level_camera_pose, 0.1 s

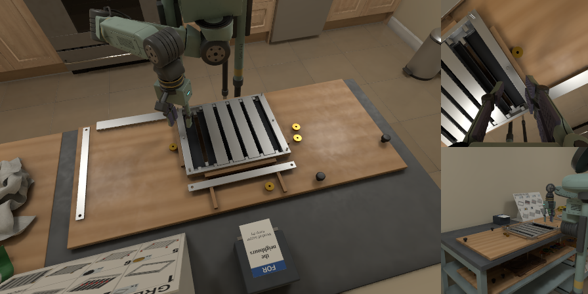R -129 586 486, 1 100 -3, -94 2 33, 42. Base. Camera 1556, -1 84 55, 100 1 0
R468647372501600497406502533042 B500500500

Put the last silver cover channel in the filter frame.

R454647375500600498419501559042
